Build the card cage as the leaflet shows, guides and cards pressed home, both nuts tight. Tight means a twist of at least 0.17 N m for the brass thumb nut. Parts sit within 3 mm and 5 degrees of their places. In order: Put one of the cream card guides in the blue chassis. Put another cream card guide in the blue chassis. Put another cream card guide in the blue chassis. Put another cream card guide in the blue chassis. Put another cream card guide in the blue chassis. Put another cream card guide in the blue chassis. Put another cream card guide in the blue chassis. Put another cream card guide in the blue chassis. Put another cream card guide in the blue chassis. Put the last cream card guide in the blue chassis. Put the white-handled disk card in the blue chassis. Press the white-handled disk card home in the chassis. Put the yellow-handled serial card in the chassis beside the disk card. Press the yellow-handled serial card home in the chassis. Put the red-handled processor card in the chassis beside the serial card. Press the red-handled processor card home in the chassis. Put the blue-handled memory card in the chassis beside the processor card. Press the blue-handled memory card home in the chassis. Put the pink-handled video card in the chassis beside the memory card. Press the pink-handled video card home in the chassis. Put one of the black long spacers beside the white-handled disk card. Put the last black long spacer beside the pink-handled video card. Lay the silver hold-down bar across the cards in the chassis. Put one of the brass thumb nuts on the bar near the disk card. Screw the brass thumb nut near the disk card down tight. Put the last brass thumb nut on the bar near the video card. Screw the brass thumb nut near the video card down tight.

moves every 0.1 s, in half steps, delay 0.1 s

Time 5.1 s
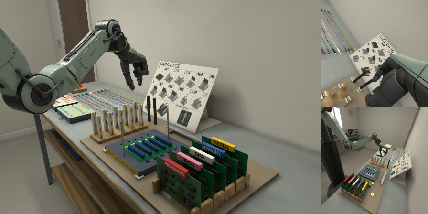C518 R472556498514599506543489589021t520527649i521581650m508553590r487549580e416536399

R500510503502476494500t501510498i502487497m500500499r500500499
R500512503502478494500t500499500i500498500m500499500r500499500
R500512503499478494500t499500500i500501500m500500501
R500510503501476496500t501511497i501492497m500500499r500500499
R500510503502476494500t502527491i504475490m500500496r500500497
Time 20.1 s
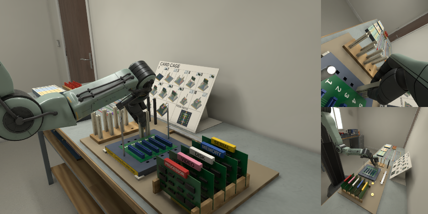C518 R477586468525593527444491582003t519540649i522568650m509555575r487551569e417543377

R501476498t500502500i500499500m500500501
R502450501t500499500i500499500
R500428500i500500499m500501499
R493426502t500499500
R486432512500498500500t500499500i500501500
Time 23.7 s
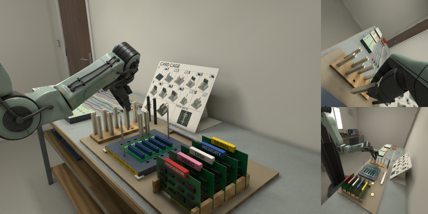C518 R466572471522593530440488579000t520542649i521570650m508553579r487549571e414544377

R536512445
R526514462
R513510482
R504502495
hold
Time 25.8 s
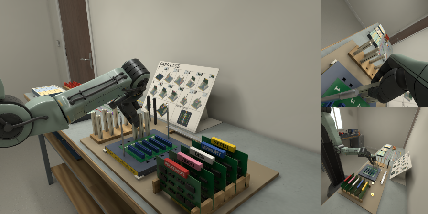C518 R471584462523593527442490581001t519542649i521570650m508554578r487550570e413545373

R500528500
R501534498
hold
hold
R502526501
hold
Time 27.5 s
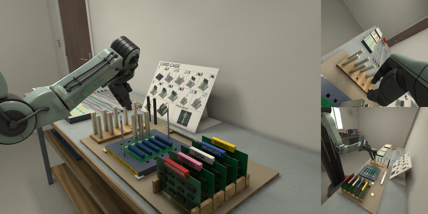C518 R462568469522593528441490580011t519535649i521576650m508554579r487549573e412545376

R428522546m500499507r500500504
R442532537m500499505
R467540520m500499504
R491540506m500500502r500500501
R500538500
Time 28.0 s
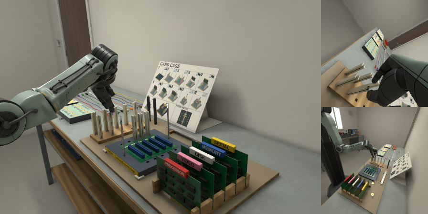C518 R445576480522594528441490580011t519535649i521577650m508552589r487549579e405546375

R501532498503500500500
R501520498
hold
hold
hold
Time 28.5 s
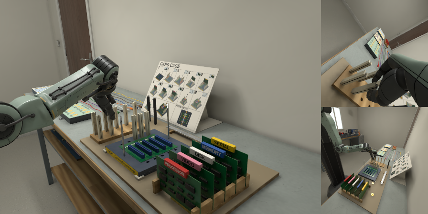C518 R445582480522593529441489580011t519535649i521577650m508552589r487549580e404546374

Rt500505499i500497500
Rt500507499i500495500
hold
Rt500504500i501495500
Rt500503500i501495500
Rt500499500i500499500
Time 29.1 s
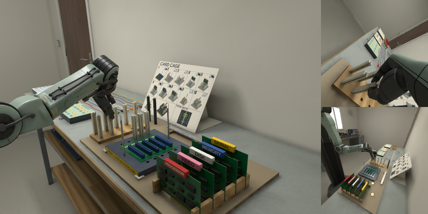C518 R445582480522593529441489580002t519541649i521572650m508552589r487549580e404546374

Rt500503499i500496499m500500499r500500499
Rt501505498i501494498m500499496r500500496
R500490500t501506498i501495498
R500472500t501507498i501494498m500500496r500500496
R510460490m500500496r500500497
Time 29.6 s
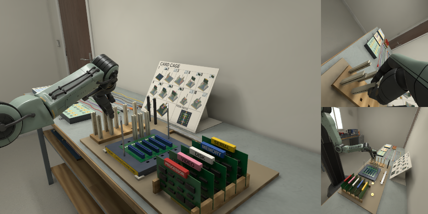C518 R445580480522593529441489580000t520542648i522571650m508552586r487549576e404546374

R526458472m500500496r500500497
R542470454m500500496r500500497
R556490442t501506499m500500496r500501497
R561502436
R561504436m500501498r500501498
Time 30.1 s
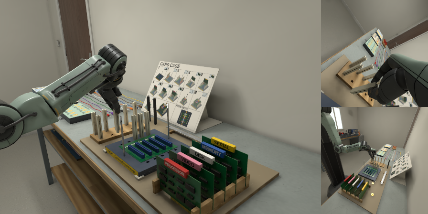C518 R457573467522593530441488580000t520542648i521571650m508552579r487549571e407546372

R551506446
R537510460
R522510477
hold
hold
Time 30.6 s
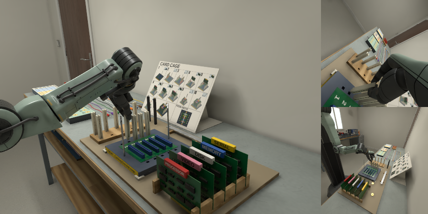C518 R466575458521593530441488580001t520542648i521571650m508553578r487550570e409546370

R500500500
hold
R500502500497500498500
R499504502494502495500
R499506502494504495500
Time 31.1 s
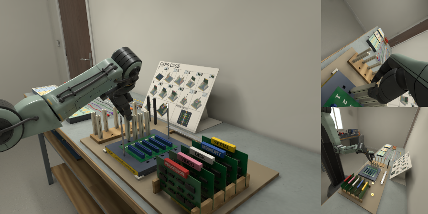C518 R466575458523593528441491580001t520542648i521571650m508553578r487550570e409546370

R499508502
R500516500
R500528500
R500534500
R500536500
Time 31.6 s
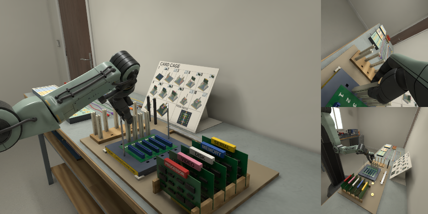C518 R466581458525594525442493581001t519542648i521571650m508553578r487550570e408547370

R500528500
R500514500
hold
hold
R500512500
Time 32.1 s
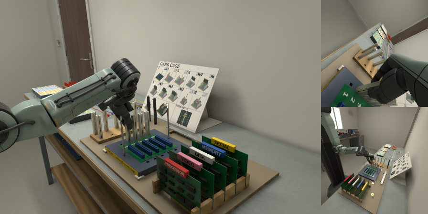C518 R466584458525594525442493581001t519542648i521571650m508553578r487550570e407547369

R500522500
R500528500
R500530500
R500526500
hold
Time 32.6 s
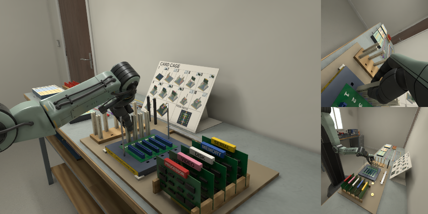C518 R466586458525593526442493581002t520541649i522569650m508554576r487550570e407547369

hold
R501500498t500504499i500497499m500500501
R501474498t500501500i500501500
R502446501t500499500
R500428500t500499500
R488428503t500499500i500501500
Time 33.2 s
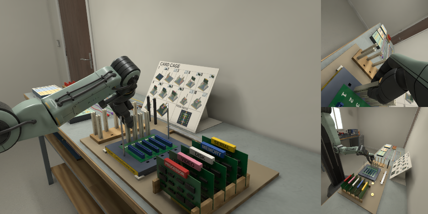C518 R466581458525594525442493581003t519540649i522571650m508554577r487550570e408547370

R473436512502498501500t501499500
R448466526t500495500i499505500m500499503r500499503
R423496540502498504500i499505500m500498505r500499506
R410508543t500497500m500497506r500499507
R410510540503498502500m499500507r500499506
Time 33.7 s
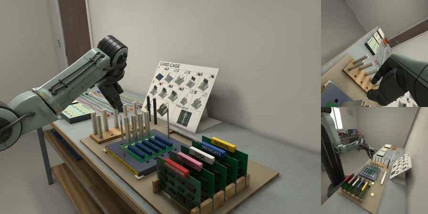C518 R455568464523594526441492580009t519536649i521575650m508553580r487549573e406547371

R418522536506498502500i500501500m499500506r500500504
R433532530i500501500m500501505
R462540517
R488542506m500501502r500500501
R499540502
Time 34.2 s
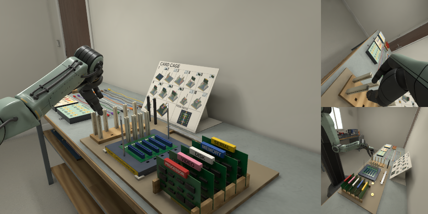C518 R435576473522593529441490580011t519535649i521577650m508552588r487549579e398548366

R500534500
R500520500m500500501
hold
hold
Rt500503500i500499500
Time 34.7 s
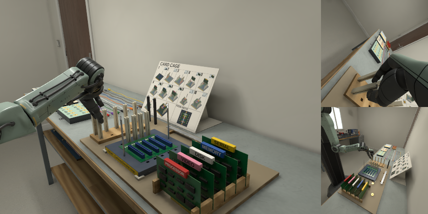C518 R435582473522593529440489580011t519535649i521577650m508553590r487549580e397548365

Rt500506500i500496500
Rt500506500
Rt500506500i500496500
Rt500505500i501496500
Rt500505499i501496500
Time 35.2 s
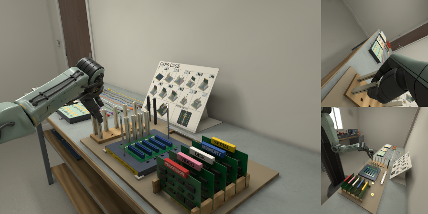C518 R435582473522593529440489580002t520542649i521573650m508553590r487549580e397548365

Rt500502499i500498499
Rt500506498i500494498m500500497r500500497
R500498500m500499496r500500496
R500480500t501507498
R505462496m500500496r500500497
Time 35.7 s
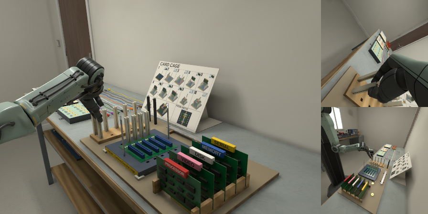C518 R435581473522593529440489580000t519543649i521572650m508552587r487549577e397548365

R522458481m500500496r500500497
R542464467m500500496r500500497
R558480456499500502500i501494498m500500496r500500497
R567496448m500500496r500501497
R572506444
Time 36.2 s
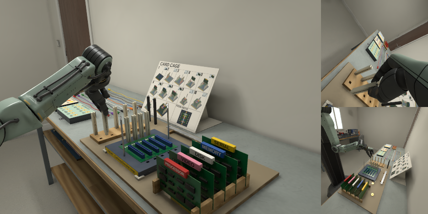C518 R447573463521593530440488579000t520543649i521572650m508553580r487549572e400548366

R570506447m500501498r500501498
R553508460
R535512474
R518508486
hold
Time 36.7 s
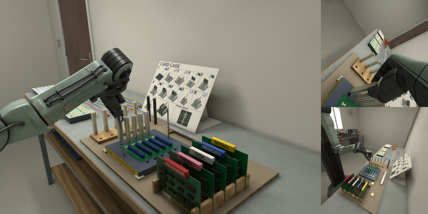C518 R460575453521593529440488579000t520543649i521572650m508553578r487550570e404548366

hold
hold
R501504498
R501510498500502497500
R500510497
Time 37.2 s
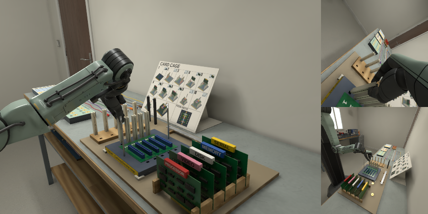C518 R460576453522593529441489580000t520543649i521572650m508553578r487550570e403548365

R498510499
R500520500
R500532500
R501536498
R500532500
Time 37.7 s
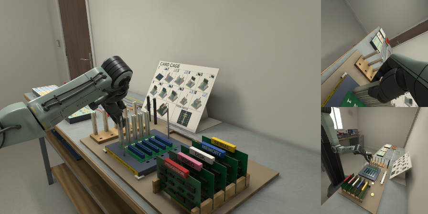C518 R460582453523593529441490580000t519544648i521572650m508553578r487550570e402548364

R500520500
hold
hold
hold
R502516501
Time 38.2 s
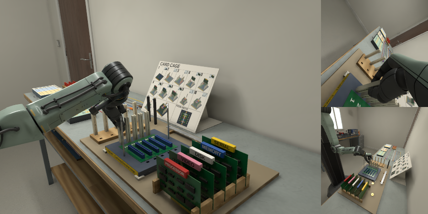C518 R460584453523593529441490580000t519544649i521572650m508554578r487550570e401548364

R500526500
R500528500
R500534500
R500534500
hold
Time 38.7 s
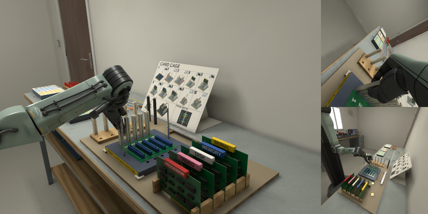C518 R460586453523593530441489580001t519543649i521571649m508555576r487550570e401548364

hold
R501500498t500504499i500498499m500500501
R501472498t500501500i500500501
R502442501t500499500i500499500
R499422502t500499500i500500499
R500420513t500499500i500500499
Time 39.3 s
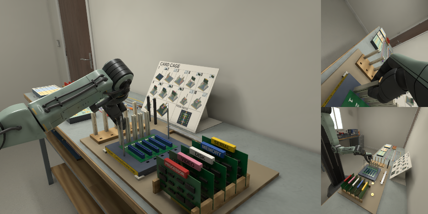C518 R460580453523593529441490580003t519542649i521573650m508555577r487550570e402548365

R503426532t501499500i500502500
R508458566t500494500i499505501m500498504r500499504
R513490597t500494500m500500505r500499507
R513504607500498503500m500499508r500499507
R513504607m500501505r500500505
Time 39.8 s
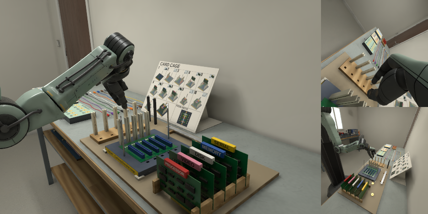C518 R462566470522593528441490580010t519536649i521577650m508554581r487549575e414544379

R511504606m500500503r500500503
R511504606m499500503r500500502
R512504607
R513508607r500500501
R511524596m500500502
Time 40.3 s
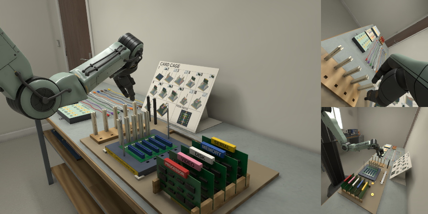C518 R465567496521594528441490580011t519535649i521577650m508553587r487549579e422536394

R508538579
R505546544
R502548514m500499501
R500546500
R500538497
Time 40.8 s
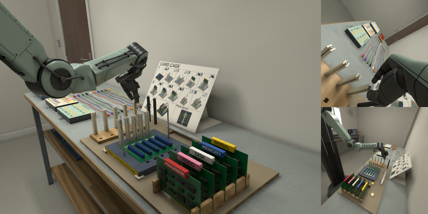C518 R467577513521594528441489580011t519535649i521577650m508553589r487549580e427529406

R501522498
R500508500
hold
hold
Rt500502500i500498500
Rt500506500i500495500
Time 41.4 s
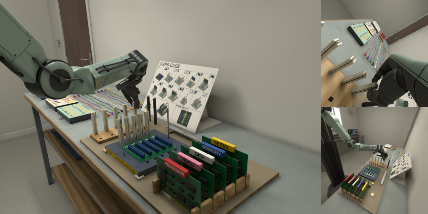C518 R467582513522593529441489580010t519535649i521577650m508552589r487549580e426529405

hold
Rt500505500i501494500
Rt500505500i501495500
Rt500501500i500498500
Rt501504498i501496498m500500499r500500499
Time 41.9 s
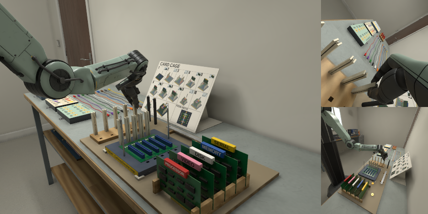C518 R467582513522593529441489580002t519541649i521571651m508552589r487549580e426529405

Rt501506497i501493497m500500496r500500496
R500496500t501507498i501494498
R501476498m500500496r500500496
R505454494t501507499m500500496r500500497
R517444470i501494498m500500496r500500497
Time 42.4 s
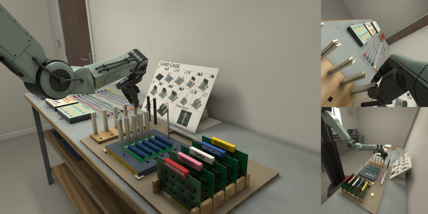C518 R467580513522593529441489580001t520542648i522571650m508552585r487549576e426529405

R530446443m500500496r500500497
R543462422m500500496r500501497
R552476411
R554482408
R554482408m500501499r500501498
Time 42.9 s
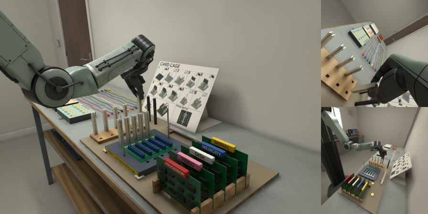C518 R477567494522593530441489580001t520542649i522570650m508553579r487550571e429534394

R553484410
R554484408
R552484407
R554484408
R554482408
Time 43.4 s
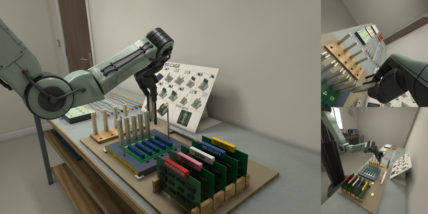C518 R492562469522593530440489580001t520542649i522571650m508553578r487551569e434535384

R554484408
R554490408
R553502410
R545534424
R532566444
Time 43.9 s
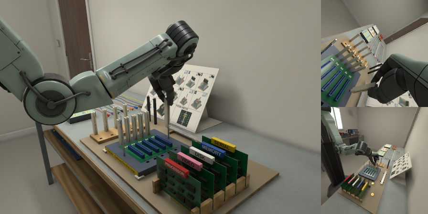C518 R506560444522593530440489580001t520542649i522571650m508554578r487551569e440535375

R517572470
R504560491500500500500
R501534498
hold
hold
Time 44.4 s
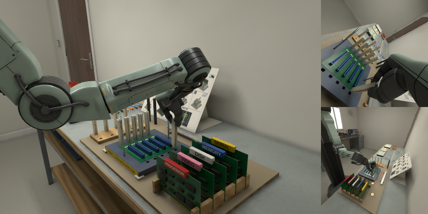C518 R509575439521593530440488579001t520542649i522571650m508554578r487551569e439536373

hold
R498504503495504496500
R498506506492506491500
R498506503495504494500
R500510500
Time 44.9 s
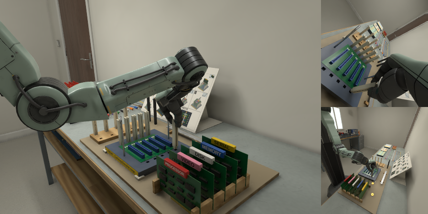C518 R509576439526593526442494581001t520542649i522571650m508554578r487551569e437537373

R501522498
R500532500
R498536499
R499532502
R499522502
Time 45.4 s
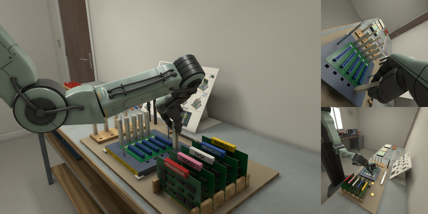C518 R509582439526593526443493582001t519542649i522570650m508554578r487551569e436537373

hold
hold
R500516500
R502524501
R500528500
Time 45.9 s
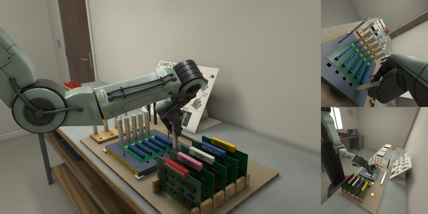C518 R509585439526593526443493582001t519542649i522570650m508554577r487551569e436537373

R500532500t502508497i500496499
R500532500t501508498i501495499
hold
hold
R500498500t500504499i500498499m500500502
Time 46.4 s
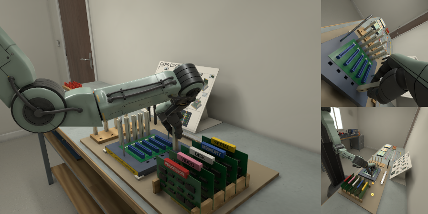C518 R509586439526593526443494582003t520540649i522569650m508555575r487551569e436537373

R500470500t500501500i499500500m500500501
R502440501t500499500i499500500
R499422502i500501500
R488420509t500499500
R479426524t500499500i500501500
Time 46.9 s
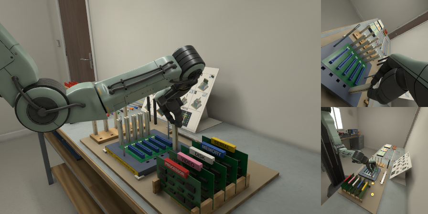C518 R509573439526593525443494582004t519539649i522570650m508555576r487551569e436537373

R462456551t500495499i499506500m500499505r500499504
R444488575500498503500t500496499m500500505r500499506
R434504585i499505500m500499506r500499507
R434504585m500497506r500499506
R432504584503498502500m500497506r500499505
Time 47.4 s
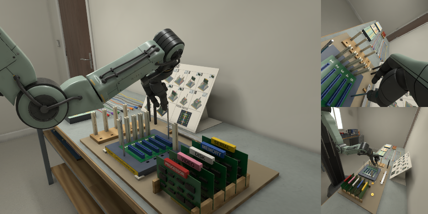C518 R494566459525593525442493581011t519535648i521577650m508553583r487549577e431538380

R433504582m500500506
R433504582m500500503
R434504585503500502500m500501502
R434504585503498502500
R435502584504498501500
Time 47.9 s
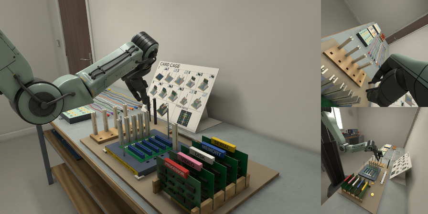C518 R475567483523594527441491580011t519535648i521577650m508552589r487548580e424538388

R433504582
R434508581503498502500
R442520574
R453536562
R472546537
